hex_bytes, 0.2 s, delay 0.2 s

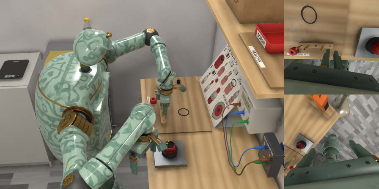R -10 904 758, 0 100 0, -55 0 -84, 110. L 95 1104 1243, -1 100 0, -15 0 -99, 14. Base. Camera 1216, -1 63 78, 100 2 0

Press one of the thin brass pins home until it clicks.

800800800800800800000817A0B7CE7F3806697DF8800800800
